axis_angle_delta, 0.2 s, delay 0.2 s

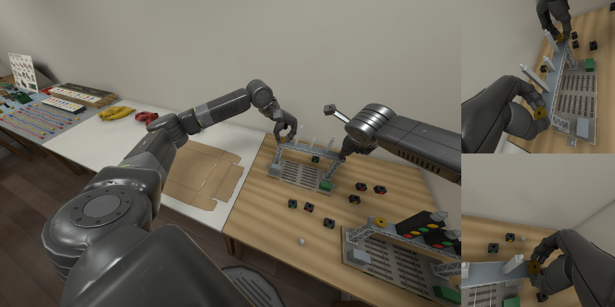R 628 7 168, 4 6 -100, 96 -28 2, 20, tips 10 28 124, 24 63 125, 6 64 125, -10 41 60, -21 40 54. L 570 210 168, -2 -7 -100, -81 59 -2, 17, tips 18 -30 124, 23 -62 124, 6 -63 124, -10 -42 56, -22 -42 51. Base. Head 40 43. Camera 89 54 588, 51 47 -72, 64 -77 -5

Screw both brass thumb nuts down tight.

right position: 0.0 0.1 -0.1; rotation: -0.06 0.00 -1.00 10.7; gripper: 0.3; thumb: 0.6 1.4 -0.3; index: -0.1 -0.5 -0.1; middle: 0.0 -0.5 -0.2; ring: 0.0 0.0 0.1; little: 0.0 0.0 0.0
left position: 0.3 0.2 0.1; rotation: -0.04 -0.03 -1.00 10.3; gripper: 0.1; thumb: -0.3 -2.2 -0.7; index: -0.1 0.9 -0.2; middle: 0.0 0.9 -0.3; ring: 0.0 0.0 0.0; little: 0.0 0.0 0.0
base: 0.0 0.0 0.0
head: -0.1 0.0
